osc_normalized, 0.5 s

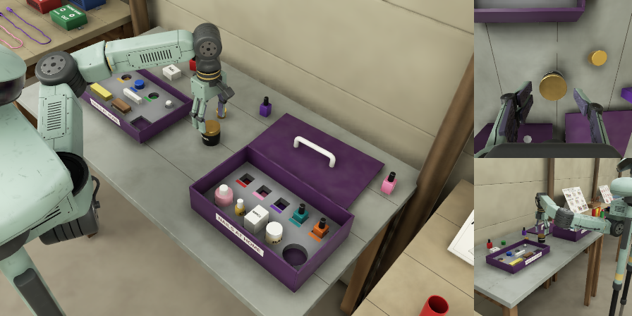R 705 122 85, 0 0 -100, 100 5 0, 74. Base. Camera 96 -632 914, 48 51 -71, 73 -68 1

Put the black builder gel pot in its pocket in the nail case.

[0.001, 0.005, -0.141, 0.000, 0.000, 0.000, -0.08, 0.000, 0.000, 0.000]
